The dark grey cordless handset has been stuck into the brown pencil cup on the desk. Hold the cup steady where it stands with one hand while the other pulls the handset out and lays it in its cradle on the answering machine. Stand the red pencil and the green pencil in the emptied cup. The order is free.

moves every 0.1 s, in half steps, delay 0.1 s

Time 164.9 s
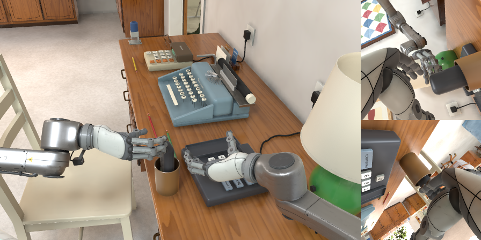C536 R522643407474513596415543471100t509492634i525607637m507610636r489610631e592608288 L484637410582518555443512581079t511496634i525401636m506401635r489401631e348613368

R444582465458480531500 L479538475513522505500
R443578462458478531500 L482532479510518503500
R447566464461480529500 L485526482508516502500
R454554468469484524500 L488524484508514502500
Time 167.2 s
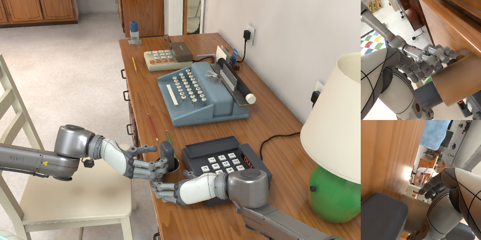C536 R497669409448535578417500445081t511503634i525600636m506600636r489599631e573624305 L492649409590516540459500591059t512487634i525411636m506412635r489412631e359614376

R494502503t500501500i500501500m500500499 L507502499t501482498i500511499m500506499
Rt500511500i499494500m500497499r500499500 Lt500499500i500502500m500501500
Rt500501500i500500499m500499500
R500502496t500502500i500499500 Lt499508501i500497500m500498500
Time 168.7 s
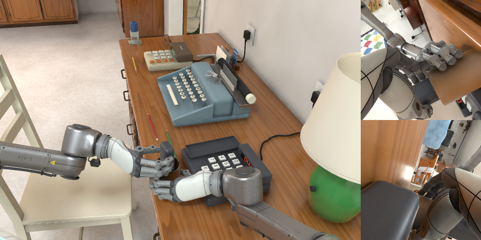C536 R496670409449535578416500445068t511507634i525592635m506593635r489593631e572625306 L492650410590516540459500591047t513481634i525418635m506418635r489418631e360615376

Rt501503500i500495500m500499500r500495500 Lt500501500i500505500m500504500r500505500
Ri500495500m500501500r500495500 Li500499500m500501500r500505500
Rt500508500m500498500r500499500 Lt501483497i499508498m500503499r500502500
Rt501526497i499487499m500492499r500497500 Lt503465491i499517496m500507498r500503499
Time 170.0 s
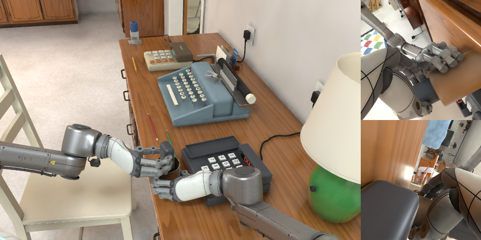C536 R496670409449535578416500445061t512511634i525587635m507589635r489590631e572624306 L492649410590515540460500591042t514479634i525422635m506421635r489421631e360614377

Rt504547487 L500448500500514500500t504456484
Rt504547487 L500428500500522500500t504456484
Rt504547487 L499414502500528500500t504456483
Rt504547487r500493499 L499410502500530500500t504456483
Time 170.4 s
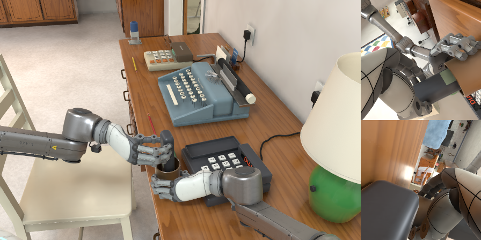C536 R496670409449535578416500445061t512511634i525587635m507589635r489590631e572625306 L492633410596515524476500597042t514479634i525422635m506421635r489421631e363604379

Rt504547487 L501422503505532503500t504456483e560460535
Rt504547487 L504444500511532504500t504456483
Rt504547487 L507466499519532506500t504456483
Rt504547487 L509486500524530506500t504456483
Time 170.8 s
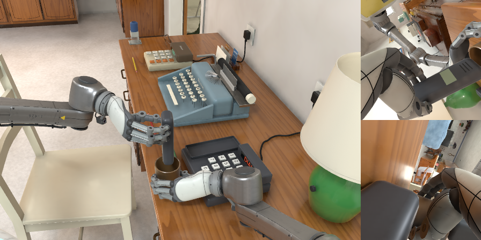C536 R496670409449535578416500445061t512511634i525587635m507589635r489590631e572625306 L493623410598517505496492600042t514479634i525422635m506421635r489421631e370596384

Rt504547487 L511496501527528505500t504456484
Rt504547487 L511500501528528506500t504456483i497525492
Rt504547487 L512500500528528506500t504456483
Rt504547487 L512500500528528506500t504456483
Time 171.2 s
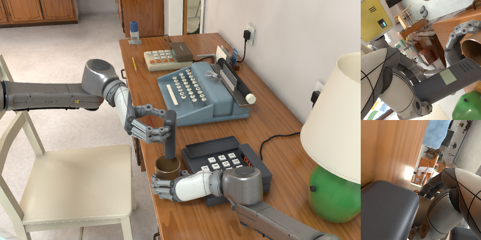C536 R496670409449535578416500445061t512511634i525587635m507589635r489590631e572625306 L495623410597521489517473595042t514479634i524421635m506421635r489421631e380593387

Rt503547487 L511500501527528508500t504456483
Rt503547487 L511500501527528508500t504456483
Rt503547487 L512500500528526506500t504456484
Rt503547487 L512502502528526506500t504456484
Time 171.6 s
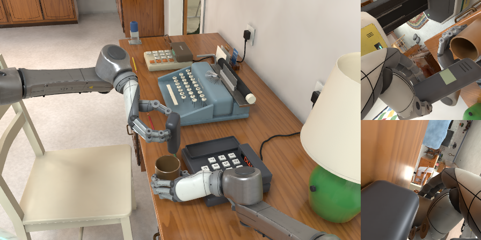C536 R496670409449535578416500445061t512511634i525587635m507589635r489590631e572625306 L497624411591530473539454580042t514479634i524421635m506421635r489421631e390589390

Rt503547487 L512502502527528508500t504456483
Rt503547487 L514502503527528508500t504456483
Rt503547487 L514502503528528506500t504456483e585484508
Rt503547487 L512502502528528506500t503456483e581486506
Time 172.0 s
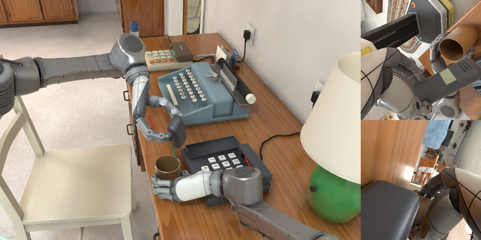C536 R496670409449535578416500445061t512511634i525587635m507589635r489590631e572625306 L499625412584539463554444562042t514479634i524421635m506421635r489421631e401584391

Rt503547487 L512504502528526506500t503456483r500507499
Rt503547487 L513506505528526506500t503456483
Rt503547487 L513508505527528508500t503456483
Rt503547487 L516506504527528508500t503456483
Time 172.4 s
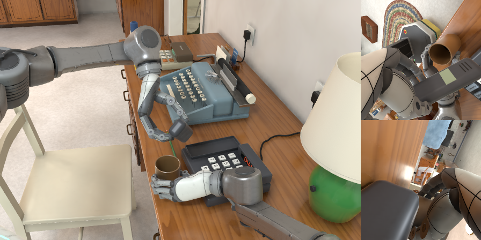C536 R496670409449535578416500445061t512511634i525587635m507589635r489590631e572624306 L502626414572553455569436534042t514479634i524421635m506421635r489421631e411579391

Rt503547487 L516508504528526506500t503456483
Rt503547487 L513508505528526506500t503456483
Rt503547488 L514508508528528506500t503456483
Rt503547487 L514510508528528506500t503456483
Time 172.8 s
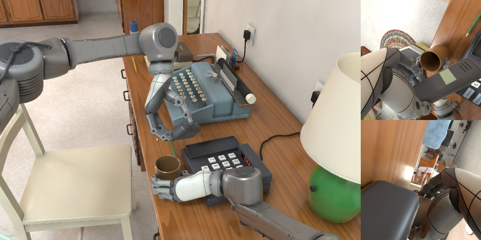C536 R496670409449535578416500445061t512511634i525587635m507589635r489590631e572624306 L504628416562563453575434510042t514479634i524421635m506421635r489421631e419575390

Rt503547487 L517510507528528506500t503456483
Rt503547487 L516512509528526506500t502456483
Rt503547487 L515512510530526507500t502456483
Rt503547487 L517514511530526507500t502456483
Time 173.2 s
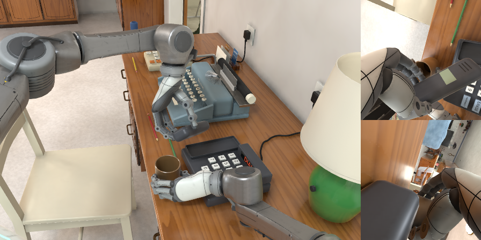C536 R496670409449535578416500445061t512511634i525587635m507589635r489590631e572624306 L507631419549575456577439482042t514479634i524421635m506421635r489421631e426571389

Rt503547487 L517516511528528506500t502456483
Rt503547487 L517518514528528506500t502456483
Rt503547487 L516518516528528506500t502456483
Rt503547487 L516520516528526506500t502456483
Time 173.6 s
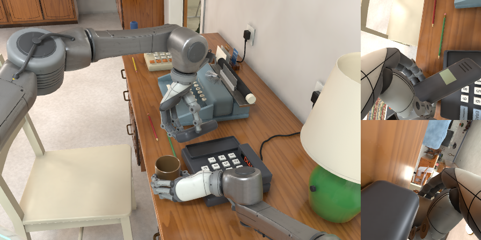C536 R496670409449535578416500445061t512511634i525587635m507589635r489590631e572624306 L510635423537585463573449454042t514479634i524421635m506421635r489421631e431569387

Rt503547487 L516522516528526506500t502456483
Rt503547487 L517522519528528506500t502456483
Rt502547487 L519524520529528505500t502456483
Rt502547487 L520528522529528505500t502456483
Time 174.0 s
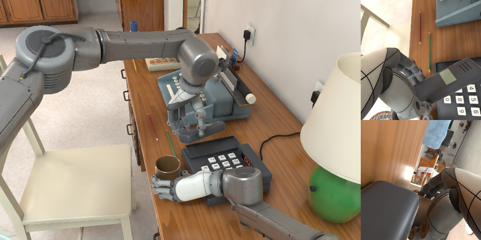C536 R496670409449535578416500445061t512511634i525587635m507589635r489590631e572624306 L514641428527593475563463431042t514479634i524421635m506421635r489421631e436567385

Rt502547487 L519530524528526506500t501456483
Rt502547487 L520532527528526506500t501456483e552530492
Rt502547487 L519534528529528505500t501456483e551530494
Rt502547487 L520534529529528505500t501456483
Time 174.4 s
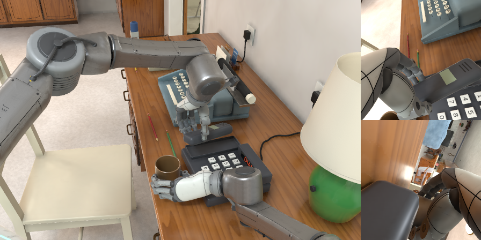C536 R496669409449535578416500445061t512511634i525587635m507589635r489590631e572624306 L519649436518598491546484413042t514479634i524421635m506421635r489421631e441568384

Rt502547487 L519536531528526504500t501456483
Rt502547487 L518540533527524505500t501456483
Rt502547487r501493499 L513532526520520504500t501456483
Rt502547487m499484497 L508514511t501456483
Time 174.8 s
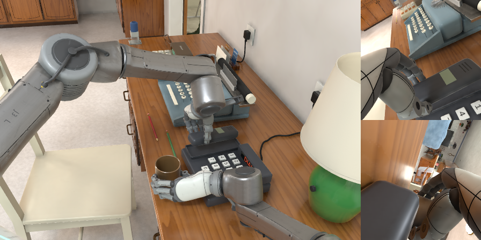C536 R496670409449535578416500445061t512511634i525587635m507589635r489590631e572624306 L522655443514599503532499405042t514479634i524421635m506421635r489421631e446571383

Rt502547487 Lt501456483
Rt502547487 Lt501456483
Rt502547487 Lt501456483
Rt502547487 L498508495504500497500t500456483
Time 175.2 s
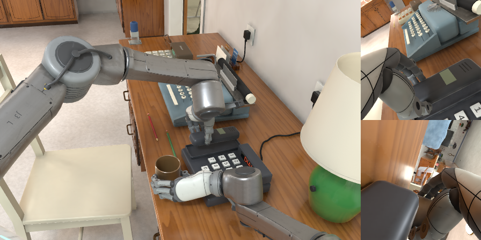C536 R496669409449535578416500445061t512511634i525587635m506589635r489589631e572624306 L523656443514599504531500405042t514479634i524421635m506421635r489421631e446571383

Rt502547487 L497524494505502496500t500456483
Rt502547487 L497534494503502495500t500456483i499525492
Rt502547487 L497534496t500456483
Rt502547487i499473495 L499528497502500496500t500456483
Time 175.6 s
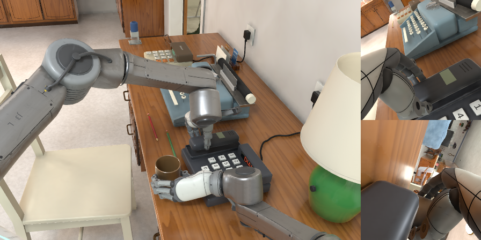C536 R496670409449535578416500445061t512511634i525587635m506589635r489589631e572624306 L522662443517598506530501405042t514479634i525422635m506421635r489421631e446574384

Rt502547487 L497520496t500456483
Rt502547487 L497514494t500456483
Rt502548487 L498506495t500456483
Rt502548487 Lt500456484
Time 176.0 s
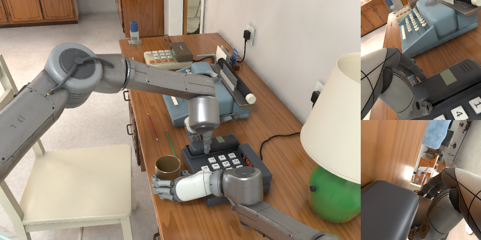C536 R496669409449535578416500445061t512510634i526587635m506589636r490589631e572624306 L522664443518598507531501405042t514479634i525422635m506421635r489421631e446575384

Rt502548487 Lt500456484
Rt502548487 Lt500456484
Rt502548487 L497504496t500456484
Rt502548487 L497500496t500456484
Rt502548487 Lt500456484
Rt502548487 Lt500456484
Rt502548487 Lt500456484m500513497
Rt502548487 L497498496t500456484
Rt502548487r499493500 Lt500456483
Rt502548487 Lt500456483
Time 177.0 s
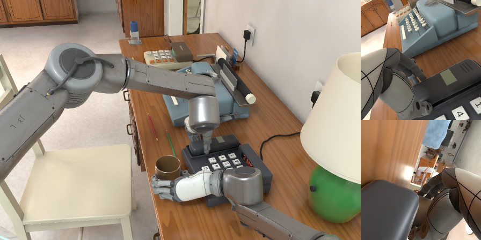C536 R496669409449535578416500445061t512510634i526587635m506589636r489589631e572624306 L522664443517598507531501405042t514479634i525422635m507421635r489421631e446575384

Rt502548487 L498500495t500456483
Rt501539492i498479496m500488497r500495499 Lt499464489i498520495m500510497r500506499
Rt500515499i499492499m500495499r500498500 Lt499486497i499508498m500504499r500502500
Rt500499500i500501500m500501500r500501500 Lt500501500i500499500m499500500r500499500
Lm500499500
Rm500501500r500501500 Li500499500m500499500r500499500
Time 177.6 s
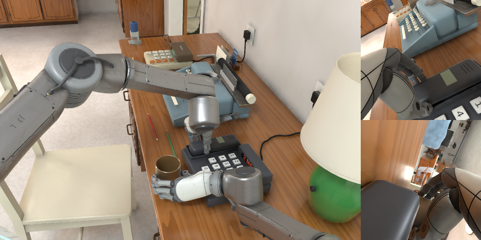C536 R496670409449535578416500445065t512508634i525588635m506590636r489590631e572625306 L522664443517598507531501405045t513482634i525421635m507421635r489420631e446575384

Rt500501500i500501500m500501500r500502500 Lt500499500i500499500m500499500r500499500
Rt500499500i500503500m500503500r500503500 Lt500501500i500497500m500497500r500497500
Rt499496499i500507500m500506500r500506500 Lt499505499i500494500m500493500r500494500
Rt499494499i500509500m500508500r500509500 Lt499507499i500491500m500490500r500491500
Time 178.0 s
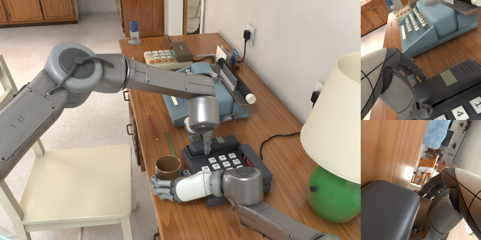C536 R496669409448535578416500445070t511506634i526592635m506593636r489594632e572625306 L522664443518598507531501405051t513484634i525417635m507417635r489417631e446575384

Rt499495500i499508500m500509500r500509500 Lt499505500m500493500
Rt500498500i499504500m500505500r500505500 Lt500501501i499497500m500498500r500497500
Rt500501501m500501500r500501500
Rt500502500m500498500r500498500
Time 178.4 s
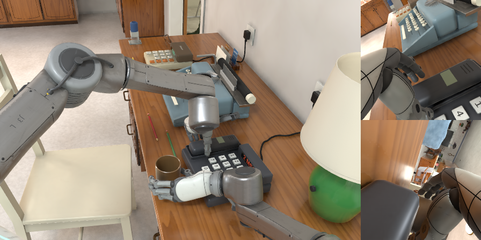C536 R496669409449535578416500445082t511501634i525599635m506601636r489602632e572625306 L522664443518598507531501405062t512488634i525411635m507410635r489410631e446575384

Lt500499500
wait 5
R497500496
hold
hold
hold
R510494478t500497500i500503500m500503500r500503500 L499484497
R522486460t499494500i500505500m500505500r500505500 L499466497
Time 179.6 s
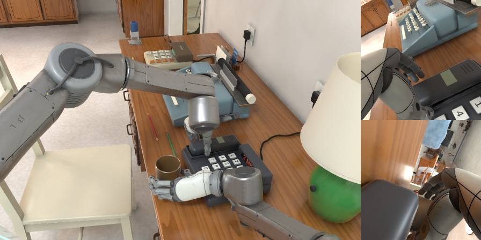C536 R496669409448535578417500445080t511503634i525599635m506599636r489600632e573624305 L522664443518598507531501405060t512487634i525411635m507411635r489411631e446574384

R531482451t499495500i500505500 L498448495
R532484449 L498444495
R529486452 L499448497
R524488461 L499458497
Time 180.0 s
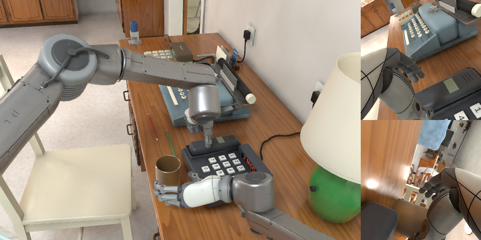C536 R504665398449535578416500445091t510497634i525605635m507604636r489605632e583621296 L523653443518598507531501405060t512487634i525411635m507411635r489411631e444569383

R513492475 L497476496
hold
hold
hold
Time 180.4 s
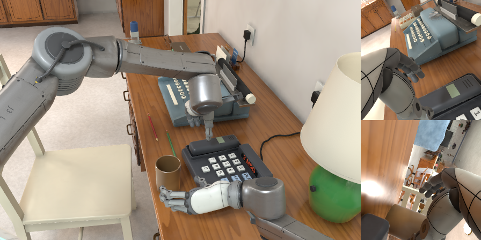C536 R505664395449535578416500445091t510497634i525605635m507604636r489605632e585621293 L522649443518598507531501405060t512487634i525411635m507411635r489411631e443567383

hold
Lt499502500i499497501m499506498r500502500
Lt498509501i497489502m499520488r499517495
Lt497517500i494482500m499534470r499535478
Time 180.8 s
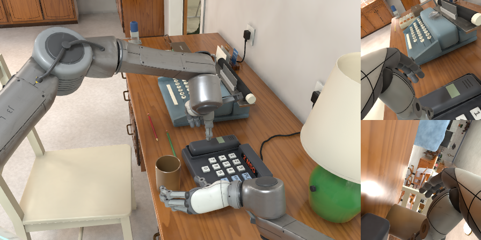C536 R505664395449535578416500445091t510497634i525605635m507604636r489605632e585621293 L522650443518598507531501405061t512490635i523406637m506419632r489416630e443567383

Lt497519499i493482498m500534458r500542454
Lt498514498m502520460r501528451
Lr501509469
Lr501501488
